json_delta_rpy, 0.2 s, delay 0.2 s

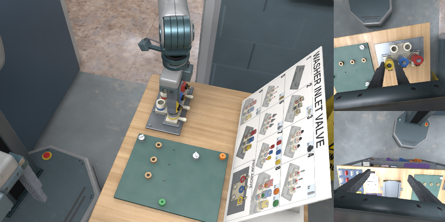R 475 -278 238, 0 0 -100, 0 100 0, 128. L 583 212 78, -1 1 -100, -9 100 1, 31. Camera 777 -346 776, -23 59 -78, 93 36 0

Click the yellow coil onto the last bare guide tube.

{"left": {"position": {"x": 0.0, "y": -0.3, "z": -4.4}, "grip": 0.00}}
